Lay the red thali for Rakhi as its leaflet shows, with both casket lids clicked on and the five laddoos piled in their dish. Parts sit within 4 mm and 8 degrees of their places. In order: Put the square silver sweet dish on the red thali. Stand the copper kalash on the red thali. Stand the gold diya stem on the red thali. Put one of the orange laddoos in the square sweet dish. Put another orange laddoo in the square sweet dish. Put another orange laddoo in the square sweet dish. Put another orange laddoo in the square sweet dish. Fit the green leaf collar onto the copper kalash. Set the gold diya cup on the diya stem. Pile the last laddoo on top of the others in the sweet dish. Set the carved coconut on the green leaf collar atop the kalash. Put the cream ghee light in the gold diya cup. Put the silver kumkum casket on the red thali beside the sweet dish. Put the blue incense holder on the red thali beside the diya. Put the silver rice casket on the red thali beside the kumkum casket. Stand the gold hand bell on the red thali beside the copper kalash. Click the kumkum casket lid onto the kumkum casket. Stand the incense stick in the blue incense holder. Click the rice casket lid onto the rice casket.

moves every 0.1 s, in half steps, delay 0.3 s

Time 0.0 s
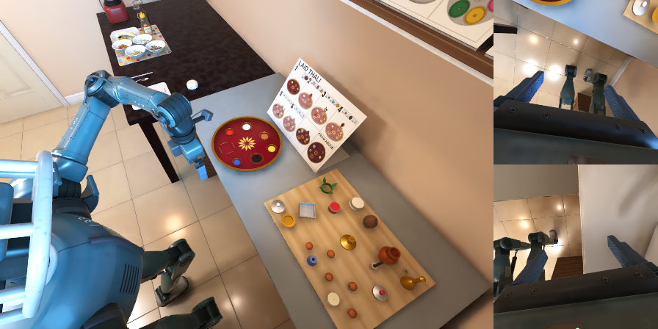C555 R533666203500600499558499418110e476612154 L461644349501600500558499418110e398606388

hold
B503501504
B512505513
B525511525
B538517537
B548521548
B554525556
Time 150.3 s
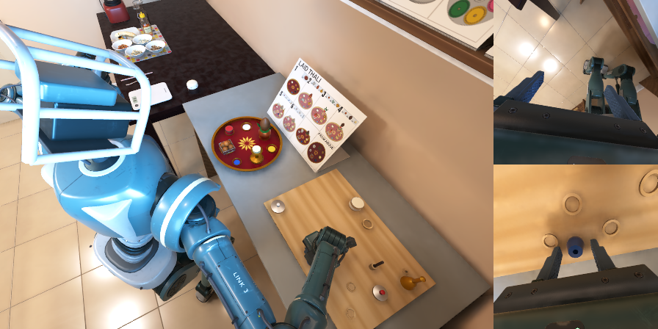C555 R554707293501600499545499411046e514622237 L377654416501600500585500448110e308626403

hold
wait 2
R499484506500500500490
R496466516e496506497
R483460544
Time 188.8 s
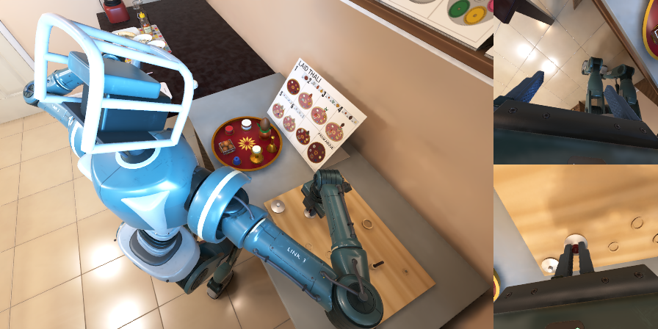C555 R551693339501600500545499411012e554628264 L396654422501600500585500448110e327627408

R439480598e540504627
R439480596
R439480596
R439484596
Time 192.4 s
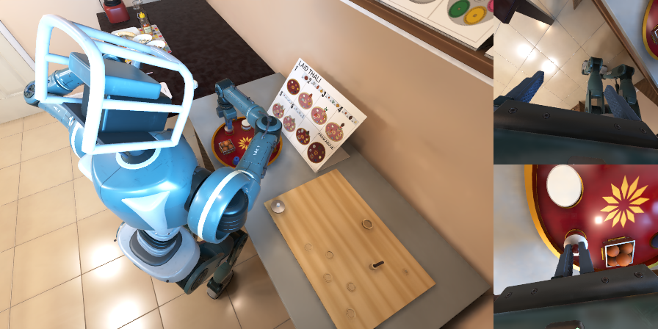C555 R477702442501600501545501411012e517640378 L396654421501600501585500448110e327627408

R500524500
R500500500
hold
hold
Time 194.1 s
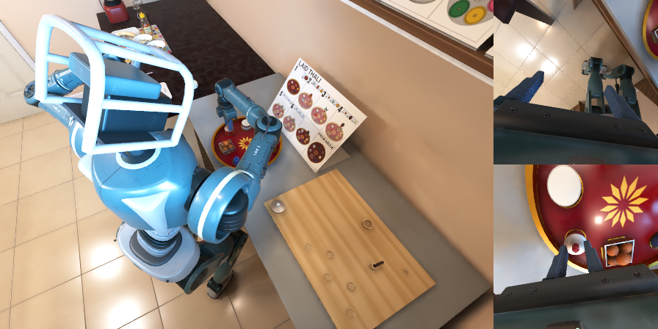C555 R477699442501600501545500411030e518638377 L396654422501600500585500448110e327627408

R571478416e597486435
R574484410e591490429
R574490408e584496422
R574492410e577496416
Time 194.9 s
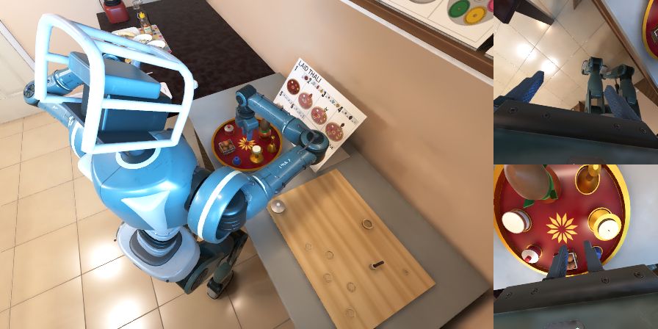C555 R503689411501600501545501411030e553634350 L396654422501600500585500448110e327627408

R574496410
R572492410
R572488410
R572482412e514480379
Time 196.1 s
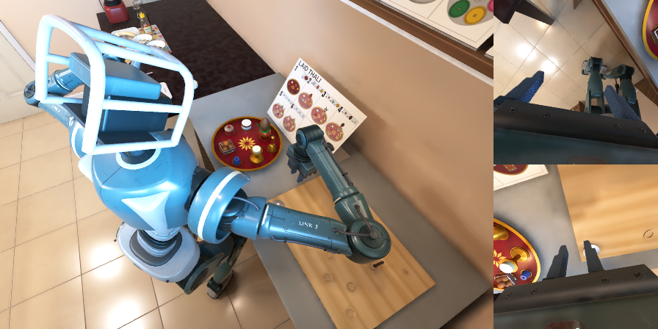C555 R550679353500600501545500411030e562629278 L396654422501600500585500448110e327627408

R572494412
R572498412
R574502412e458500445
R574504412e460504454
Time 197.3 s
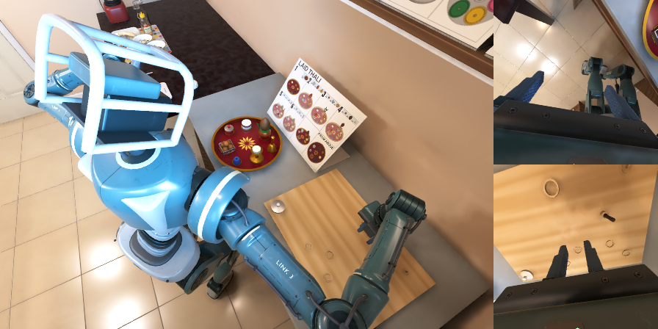C555 R594680300500600499545499411030e540627247 L396654422501600500585500448110e327627408

R519522479
R507512493
hold
hold
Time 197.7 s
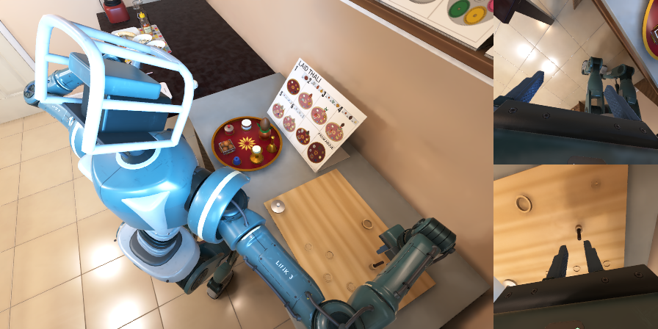C555 R604684288500600499545499411030e540628247 L396654422501600500585500448110e327627408

hold
hold
R502520500
R502540500
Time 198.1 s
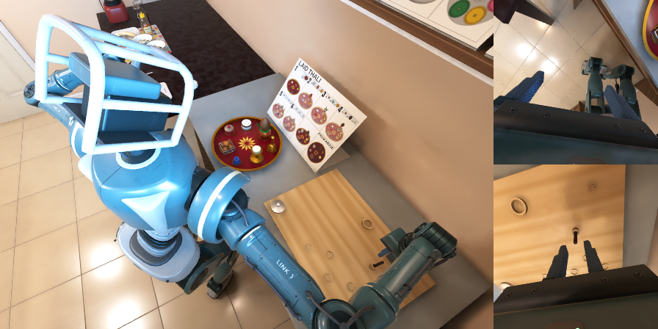C555 R604685288501600499545499411030e540628247 L396654422501600500585500448110e327627408

R500550500
R500548500
R500538500
R500526500
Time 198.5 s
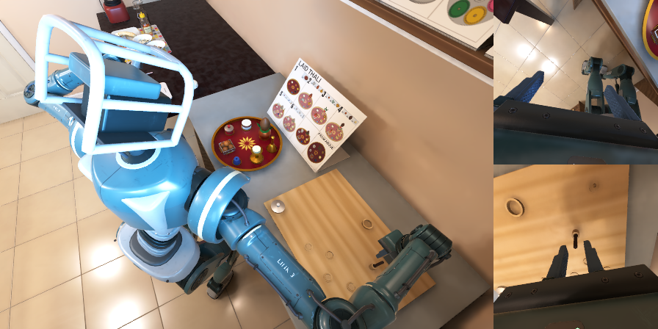C555 R604692288501600499545499411030e541628248 L396654422501600500585500448110e327627408

R500514500
hold
hold
hold
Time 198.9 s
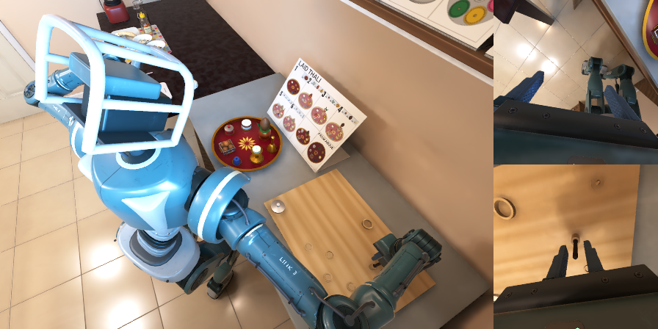C555 R604698288501600499545499411030e541628248 L396654422501600500585500448110e327627408

R500500500500500500470
hold
hold
hold
hold
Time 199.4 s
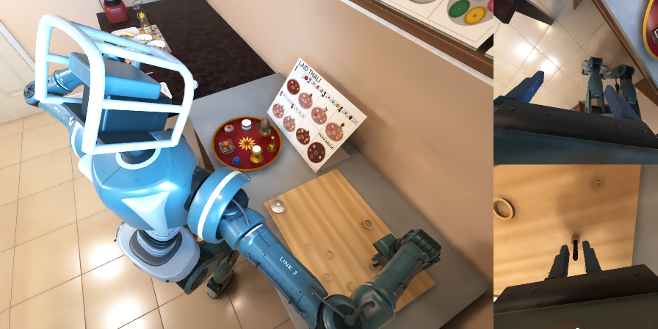C555 R604698288501600499545499411017e541628248 L396654422501600500585500448110e327627408

hold
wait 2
R500478500
R496456501
R482448513
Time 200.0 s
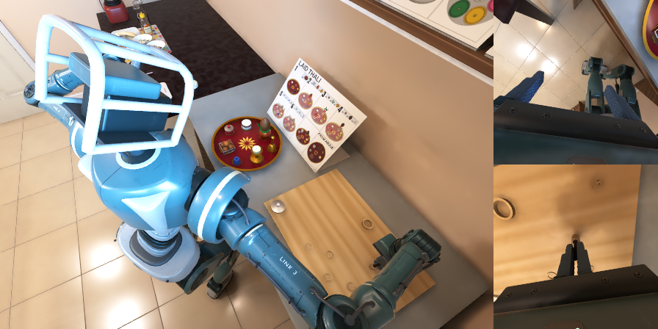C555 R604698288501600499545499411007e541628248 L396654422501600500585500448110e327627408

R465454531
R445464555e493506493
R429474570
R421480579500500502500
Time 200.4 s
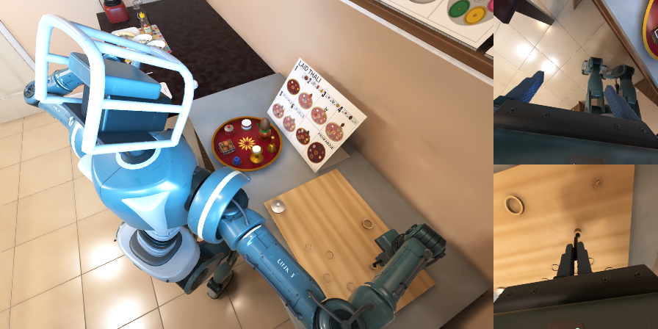C555 R601689291501600499545499411007e539627247 L396654422501600500585500448110e327627408

R419486581
R419490583
R419492583e522504517
R419494583e530508529
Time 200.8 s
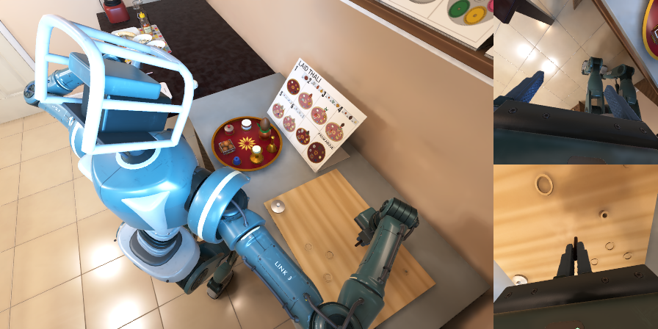C555 R585684307501600499545499411007e539627247 L396654422501600500585500448110e327627408

R421496583
R421494585
R423492584
R423490584
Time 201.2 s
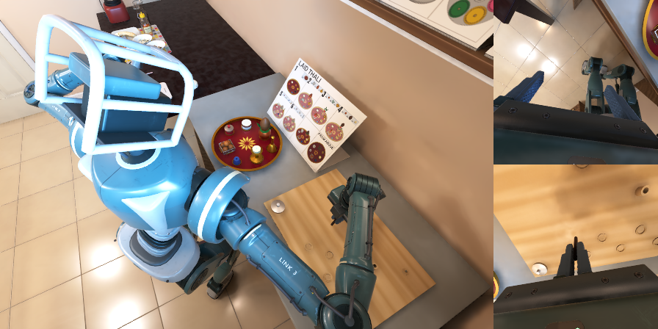C555 R567683326501600499545499411007e545628252 L396654422501600500585500448110e327627408

R421490583
R419488583
R421486581
R421486579e544498612
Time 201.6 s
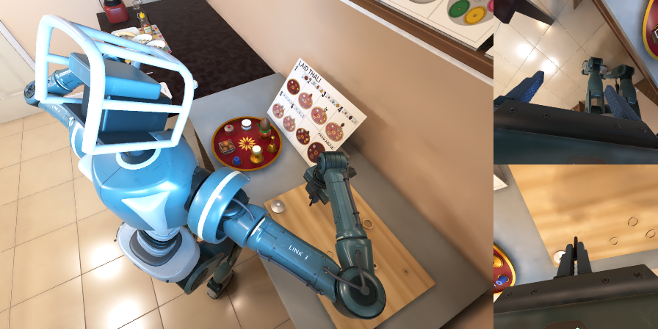C555 R552681342501600500545500411007e556628266 L396654422501600500585500448110e327627408

R419488581e537492621 Le498496498
R418494579e524494625
R418496579e515498628
R418500579e503498632
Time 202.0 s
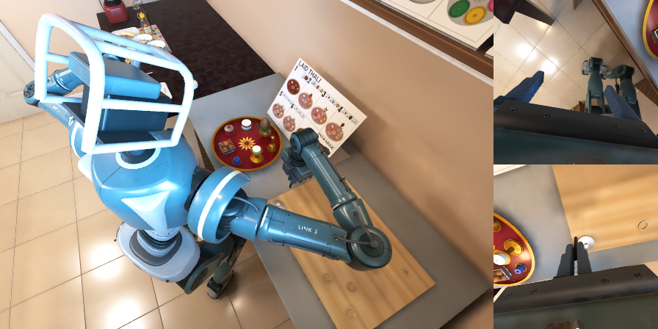C555 R535678358501600500545500411007e565628289 L396654422501600501585500448110e327626408

R416504578e493500630
R414508576e481500627
R410510574
R410512572
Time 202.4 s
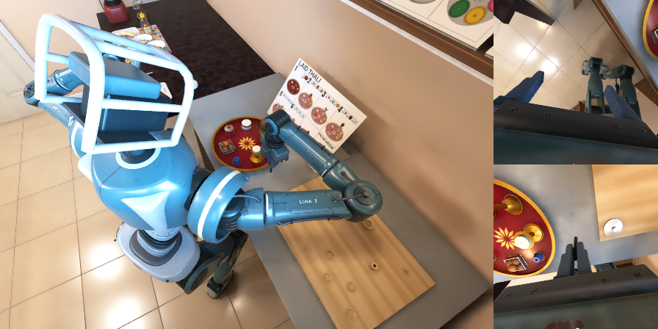C555 R518678375501600500545500411007e566628317 L396654422501600501585500448110e327627408

R411514568
R418520561
R428524550
R450524535
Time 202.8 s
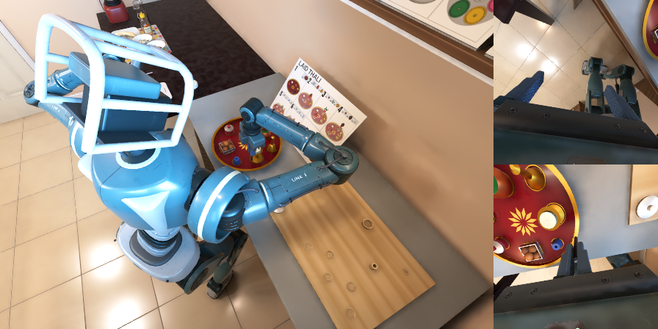C555 R499681390500600500545500411007e558629342 L396654422501600501585500448110e327627408

R471522520
R486514510
hold
R500500500
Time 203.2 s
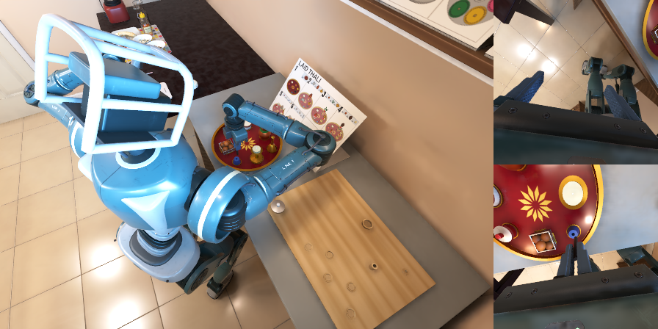C555 R488685397500600501545501411007e550632354 L396654422501600500585500448110e327627408

hold
R500502500
R500514500
R500526500
R500528500
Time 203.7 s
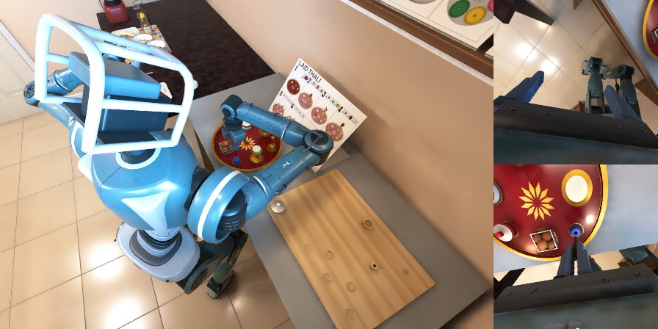C555 R487686398500600501545501411007e550632355 L396654422501600500585500448110e327627408

R500522500
R500512500
hold
hold
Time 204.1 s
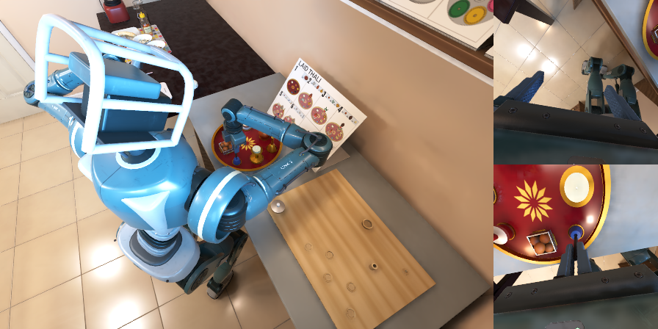C555 R487691398500600501545501411007e550635354 L396654422501600500585500448110e327627408

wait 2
R500502500
R500504500
R500508500
R500512500e500500500
R500512500e500500500
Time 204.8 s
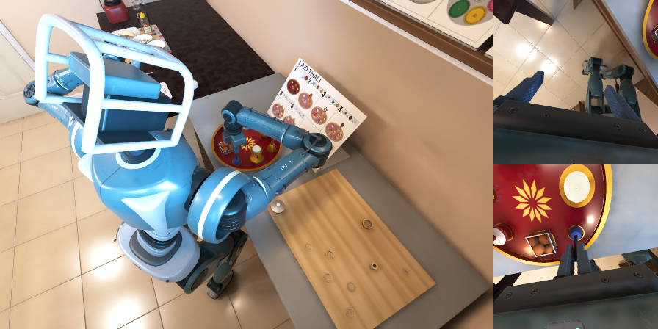C555 R487692398500600501545501411007e550635354 L396654422501600500585500448110e327627408

R500510500e500500500
R500512500
R500512500
R500512500
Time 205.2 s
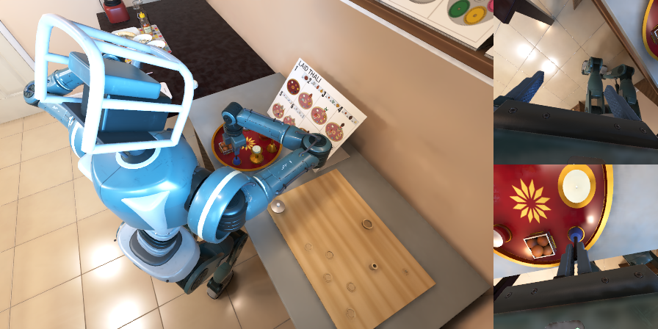C555 R487694398500600501545501411007e550636354 L396654422501600500585500448110e327627408

R500512500
R500512500
R500512500
R498512502
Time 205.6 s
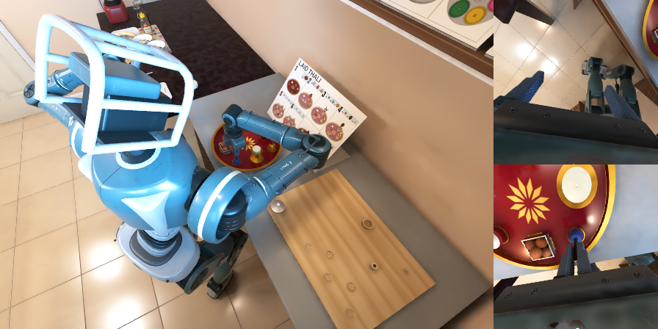C555 R487697398500600501545501411007e549637354 L396654422501600500585500448110e327627408

R498512502
R500500500
hold
hold
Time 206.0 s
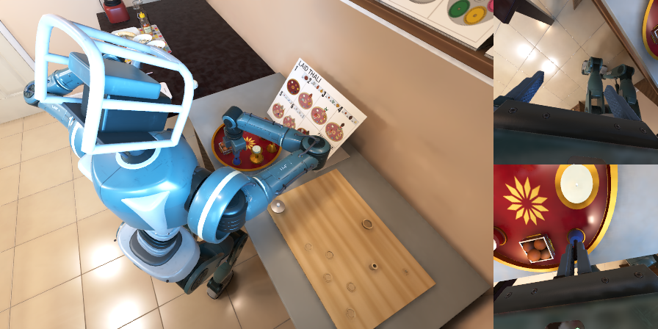C555 R487698398500600501545501411007e549638355 L396654421501600501585500448110e327627408

hold
hold
hold
R500500500500500500527
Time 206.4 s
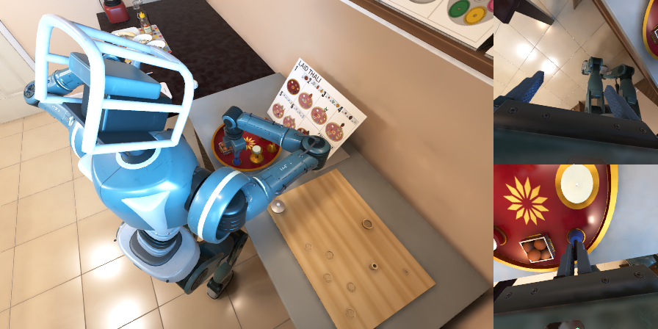C555 R487698398500600501545501411007e549638354 L396654422501600500585500448110e327627408

hold
hold
hold
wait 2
R500488500
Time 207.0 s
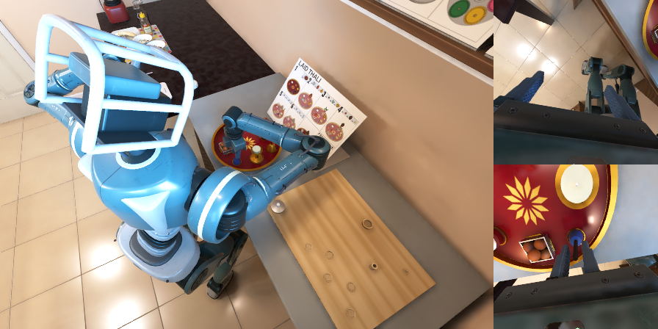C555 R487698398500600501545501411034e549638354 L396654422501600500585500448110e327627408

R500466500
R503448496
R509442491
R528448476
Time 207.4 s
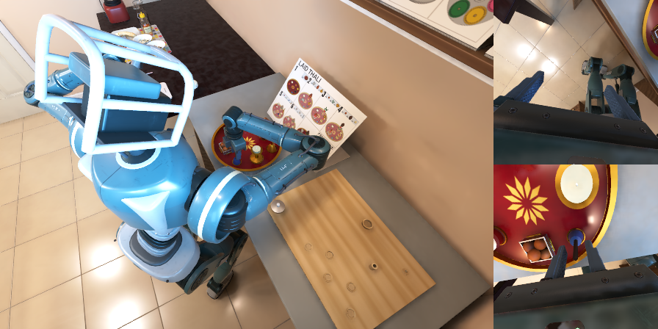C555 R487697398500600501545501411034e549636354 L396654422501600500585500448110e327627408

R555458454
R576470435
R585478430e554484395
R587490430e547488386
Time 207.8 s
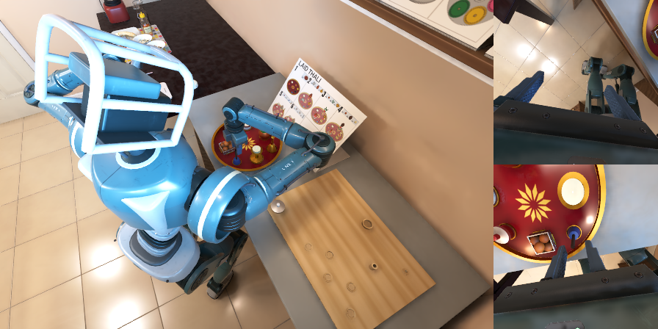C555 R491685394500600501545501411034e555631348 L396654422501600500585500448110e327627408

R587504432
R587524434
R582544437
R578558439
